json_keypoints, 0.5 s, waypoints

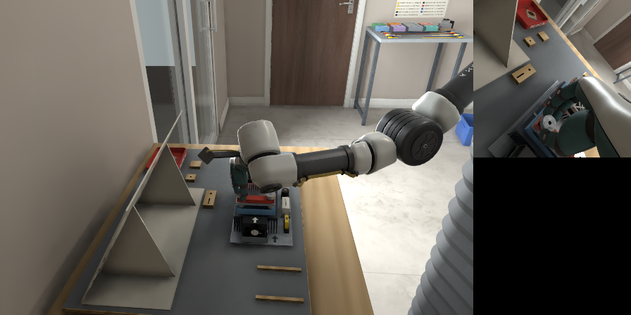R 585 -288 952, -1 0 -100, 0 -100 0, 16, tips 15 31 124, 23 62 125, 6 62 125, -10 43 56, -22 42 51. Base. Camera 728 378 1466, -17 -84 -52, -98 21 -2
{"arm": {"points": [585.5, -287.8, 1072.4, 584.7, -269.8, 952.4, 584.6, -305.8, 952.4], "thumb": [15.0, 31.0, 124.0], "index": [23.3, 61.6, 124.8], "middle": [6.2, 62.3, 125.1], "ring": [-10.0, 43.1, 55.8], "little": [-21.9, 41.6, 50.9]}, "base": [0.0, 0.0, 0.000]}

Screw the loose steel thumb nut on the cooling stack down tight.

{"arm": {"points": [585.5, -288.3, 1073.0, 569.1, -273.7, 953.2, 599.9, -302.2, 952.9], "thumb": [15.0, 27.8, 124.1], "index": [23.4, 64.0, 125.0], "middle": [7.1, 65.4, 125.2], "ring": [-10.0, 42.0, 55.8], "little": [-21.5, 41.6, 50.8]}, "base": [0.0, -0.1, 0.000]}
